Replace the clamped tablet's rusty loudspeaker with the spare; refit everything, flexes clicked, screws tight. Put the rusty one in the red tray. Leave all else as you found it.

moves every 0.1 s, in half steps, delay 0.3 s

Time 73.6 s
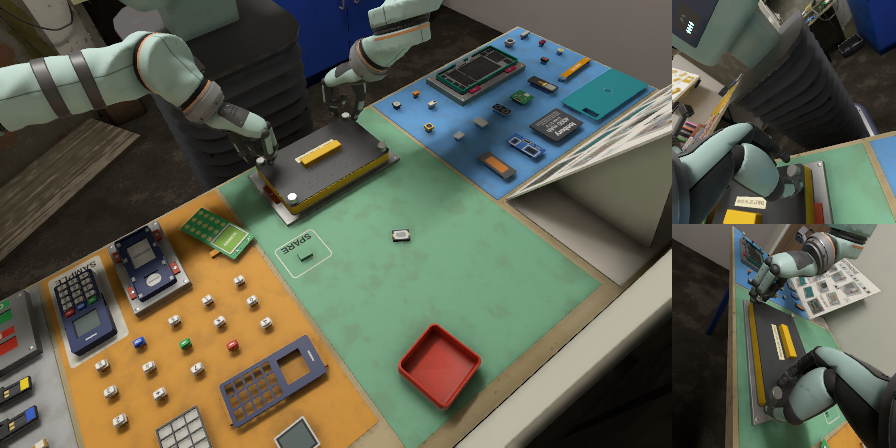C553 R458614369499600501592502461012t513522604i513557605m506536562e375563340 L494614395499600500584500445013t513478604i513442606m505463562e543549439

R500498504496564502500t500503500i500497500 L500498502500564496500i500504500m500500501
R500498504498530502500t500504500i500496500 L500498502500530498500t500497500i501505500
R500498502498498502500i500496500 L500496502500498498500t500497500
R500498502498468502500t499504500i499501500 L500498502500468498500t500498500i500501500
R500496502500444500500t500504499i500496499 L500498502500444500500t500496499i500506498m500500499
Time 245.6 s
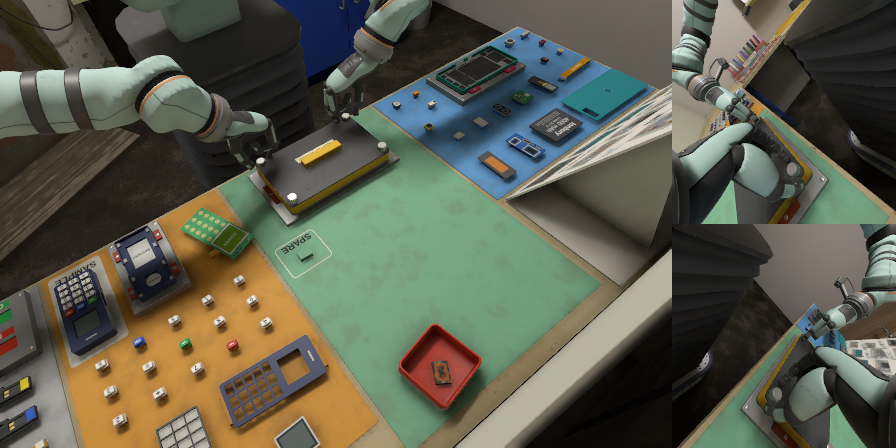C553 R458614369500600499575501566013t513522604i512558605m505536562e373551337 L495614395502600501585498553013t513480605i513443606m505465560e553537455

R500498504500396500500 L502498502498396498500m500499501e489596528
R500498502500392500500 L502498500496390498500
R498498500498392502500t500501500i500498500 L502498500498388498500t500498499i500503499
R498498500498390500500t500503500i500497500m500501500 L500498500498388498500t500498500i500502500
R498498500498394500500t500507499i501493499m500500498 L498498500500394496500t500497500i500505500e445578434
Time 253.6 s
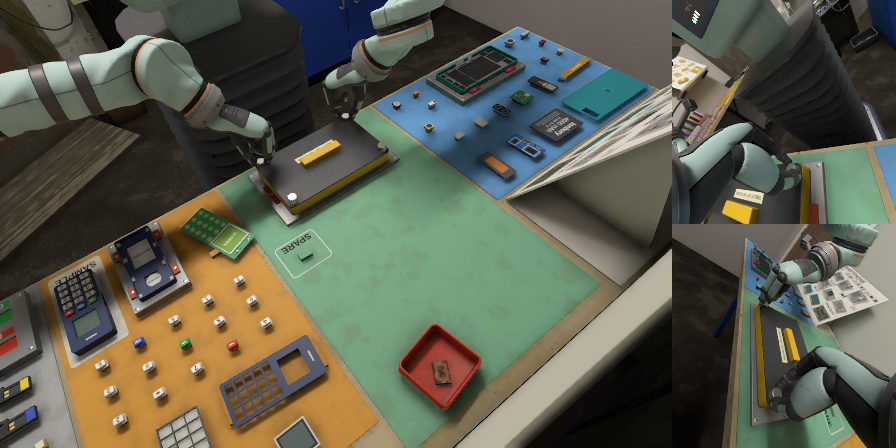C553 R458614369499600501595502470003t509529604i513550605m505538553e371562340 L495615395500600500588500453002t517471604i513450604m505463554e546545441

R496496502496586500500 L496496500500588498500t494490497
R496496502496562500500 L494496500500564498500
R498496506498532500500t511512496i502489496 L494496500500534498500t491492497i502510496
R498498506498510500500
R498496504 L494496500
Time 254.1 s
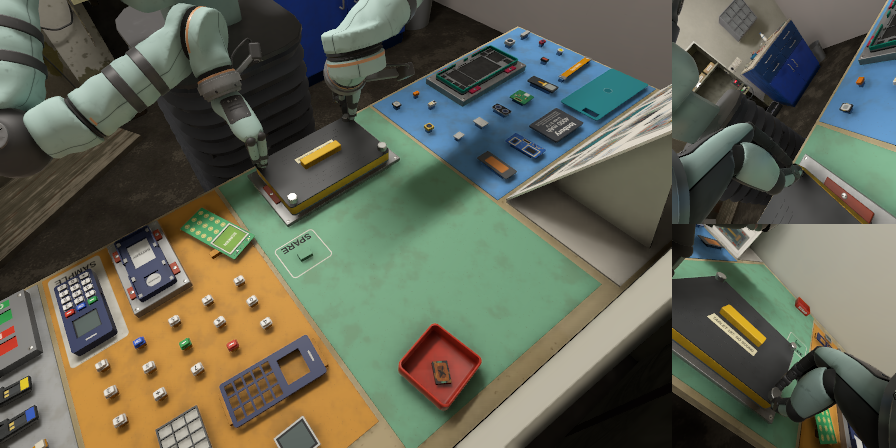C553 R458615369500600501539501408002t508529603i513549605m505538553e386583351 L495615395500600500522500403000t520468603i513450604m505462553e535544426

Lt489493497i502511496
hold
Rt508507498i500493497 Lt494496499i501507498
Rt502502500i500498500 Lt499499500i500502500
Rt500499500i500501500 Lt500501500i500499500
Rt500498500i500501500 Lt500501500i500499500
Rt501497500i500501500 Lt498502500i500498500
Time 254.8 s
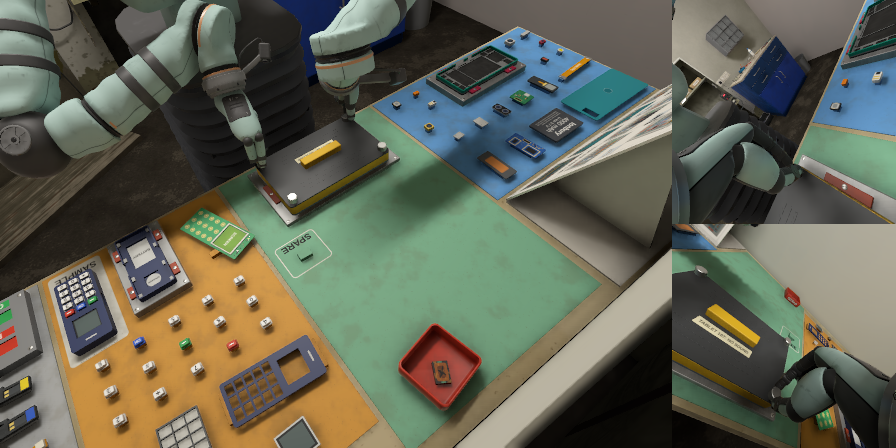C553 R458615369500600500535500406002t508530603i514550605m505538553e387585352 L495615395500600500518500402000t519468603i514450604m505462553e535544425

Rt501497500i500502500 Lt498503500i500498500
Rt502494501i500505500m500499502 Lt498504500i500497500
Rt503494501i499506500m500499505 Lt498504500
Rt504495501i499504500 Lt498503500i500500499
Rm500500505 Lt499501500i500501500
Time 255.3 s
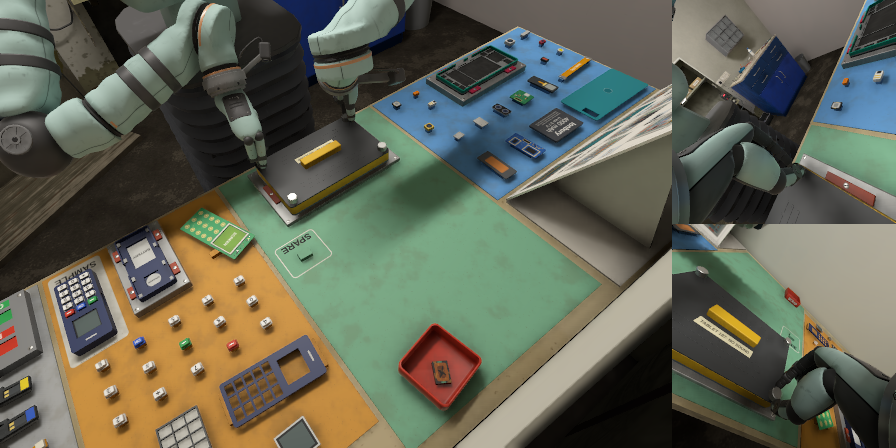C553 R458614369500600500535500406006t507527603i514553606m505538553e388585353 L494615395500600500518500402003t521470603i514447605m505462553e534544425

R500492502t503500501i500499500m500500502 L500492502500498500500t498502500i499500500m500501503
R502478500500494500500t502500500i500499500m500500502 L502478500500494500500t496503501i499498501m500500505
R504470496500480500500m500500502 L504470496500482500500t495504501i499497501m500500506
R506478492500450500500 L506478492500450500500t496503501m500500506
R508488490500420500500m500500502 L510488488500418500500t497502500
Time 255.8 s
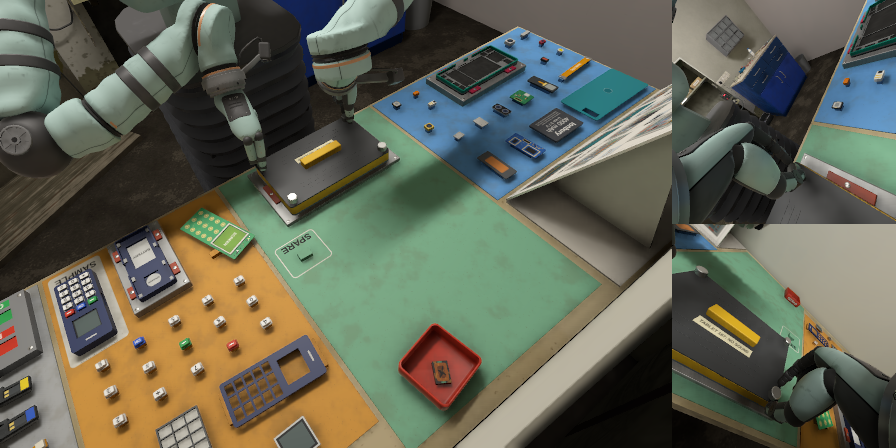C553 R458614369500600500535500406014t511521604i513558606m505537559e388585353 L494614395500600500518500402007t519474603i513446604m505463553e535544425

R512494488500406500500m500500502 L511494486500406500500t498501500m500501503
R513496483500402500500 L511498486500404500500m500500502e536502551
R513496483502400498500 L513498485500404500500e534498553
R511496484502402498500 L513498483498404500500e534498559
R511496482502402498500 L513498483498404500500e532496561
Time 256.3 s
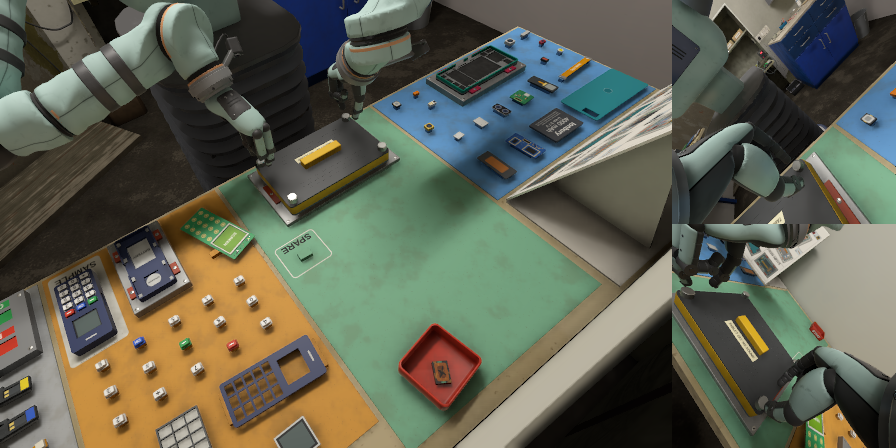C553 R460610366499600500578501437013t513521604i513558606m505537561e377572344 L496610392500600501567500426012t514478604i513443605m505464561e541542432

R513496481502402500500 L513498485498404500500e528490557
R515494479502404498500 L513498483498404500500e522480551
R515496481502406498500e548498494 L513498483498404500500e515468537
R513496483500408498500e562514500 L511498486500408500500
R510496488500410500500 L511498486500412498500
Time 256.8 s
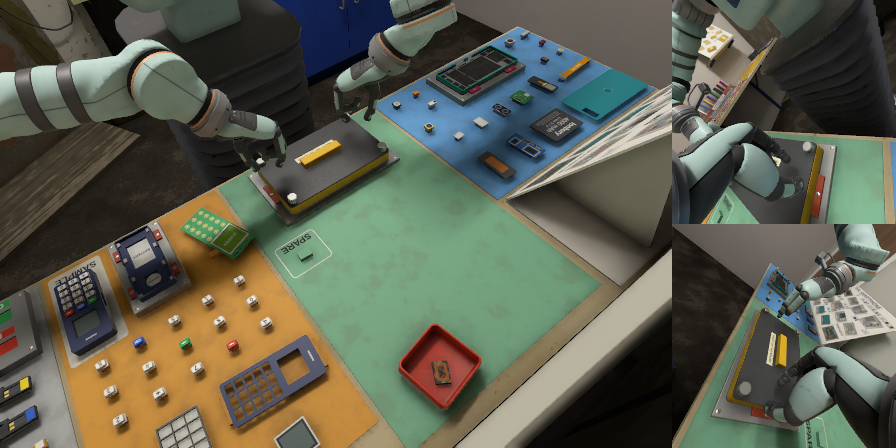C553 R464610361499600499594502535013t513521604i513558606m505537562e374553337 L500610386501600501598499518012t513478604i513443605m505463562e551538450

R510494488500420500500 L508496488498424500500e494448488
R508496490500432500500 L502496492498436502500e504510510
R508498492500436500500 L506496492500436500500e511554526
R510498490500426500500 L512496488498422498500e507566518
R511496486498412500500 L513496483498408498500e498560496
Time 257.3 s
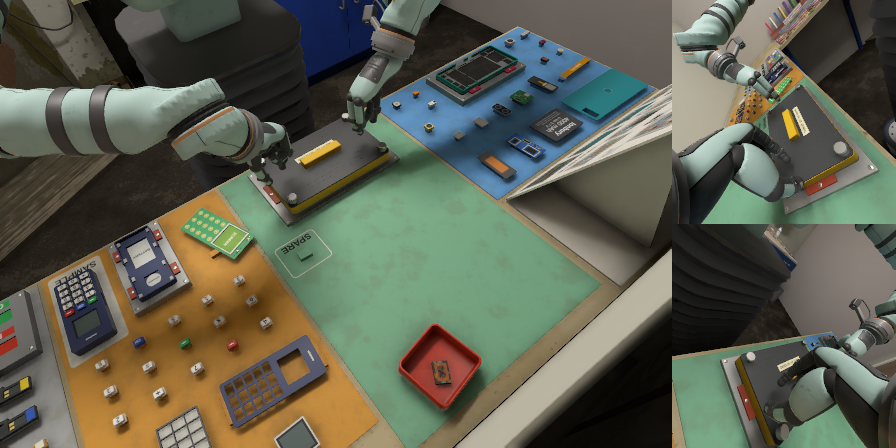C553 R467610356500600500539500592013t513521604i513558606m505537562e391555337 L503610382500600501556499583012t513478604i513443605m505463562e552528452

R511498484498406500500 L513496481498402500500e489550474
R511498484498404500500 L511496482498402498500e480538455
R511498484498406500500 L509498482500406498500e472528439
R509496484496412500500 L509498484500412498500e467518433
R506496488496430500500 L508498488500430498500
